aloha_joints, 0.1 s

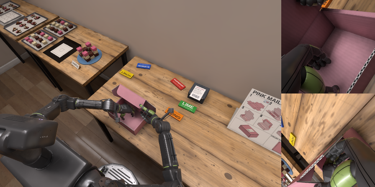R joints 37 41 -47 98 83 -44 120, 523 -54 966, 19 98 5, 36 -2 -93, 62, tips 17 3 124, 21 80 125, 4 81 125, -13 78 122, -27 79 109. L joints 49 32 -74 99 35 -61 38, 475 54 819, -4 4 -100, -85 52 5, 53, tips 15 -14 124, 21 -81 125, 4 -83 125, -12 -81 121, -28 -83 110. Torso joints 460. Base. Camera 97 -395 1842, 47 38 -80, 55 -83 -8
[0.863, 0.550, -1.299, 1.735, 0.606, -1.059, 0.661, 0.55, 0.015, -0.014, 0.124, 0.021, -0.081, 0.125, 0.004, -0.083, 0.125, -0.012, -0.081, 0.121, -0.028, -0.083, 0.110, 0.646, 0.712, -0.823, 1.712, 1.454, -0.775, 2.092, 0.65, 0.017, 0.003, 0.124, 0.021, 0.080, 0.125, 0.004, 0.081, 0.125, -0.013, 0.078, 0.122, -0.027, 0.079, 0.109, 0.460, 0.000, 0.000, 0.000]

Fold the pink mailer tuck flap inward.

[0.859, 0.545, -1.310, 1.707, 0.629, -1.070, 0.650, 0.55, 0.015, -0.014, 0.124, 0.021, -0.086, 0.125, 0.004, -0.076, 0.126, -0.012, -0.080, 0.121, -0.028, -0.083, 0.110, 0.667, 0.693, -0.828, 1.646, 1.515, -0.848, 2.137, 0.49, 0.015, 0.010, 0.124, 0.021, 0.081, 0.125, 0.004, 0.081, 0.125, -0.013, 0.077, 0.122, -0.027, 0.079, 0.109, 0.460, 0.000, 0.000, 0.000]
